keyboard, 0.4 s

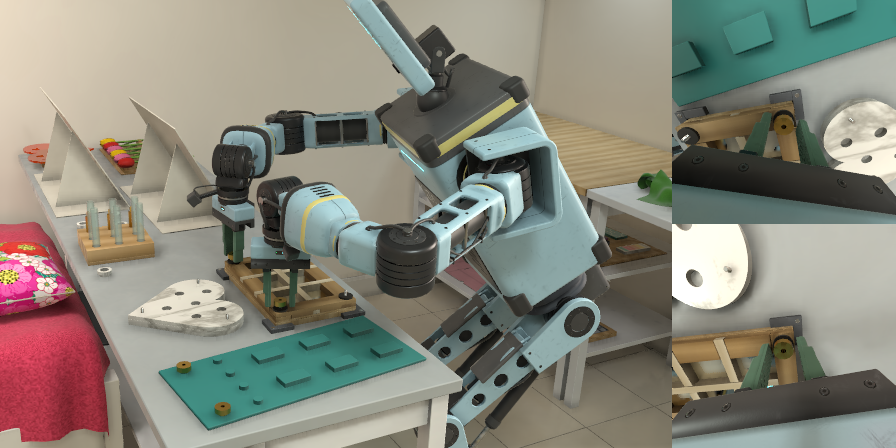R -204 673 1660, 0 100 0, -55 0 83, 35. L -87 674 1430, 0 100 0, -100 0 -6, 35. Base. Camera 727, 1 34 94, 100 -3 0

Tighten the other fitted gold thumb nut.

R> e10 x19 L> e10 x19
